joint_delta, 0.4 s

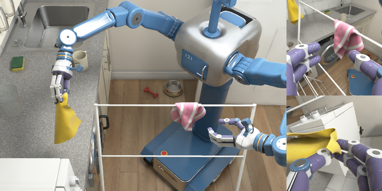R joints 133 5 42 49 -52 -50, 822 -139 406, 65 59 -49, 52 13 84, 0, tips 0 -3 145, 12 10 144, -12 6 148. L joints 160 46 67 25 -101 -11, 513 351 409, 5 -93 -37, -100 -5 -2, 46, tips 0 32 146, 12 -31 147, -12 -31 147. Torso joints 750. Camera 1139 616 1304, -46 -46 -76, -71 71 0

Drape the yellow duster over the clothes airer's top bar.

R540439501587584660500t500515492i500495498m500482492 L499500499501500500499t500500500i500500500m500500500
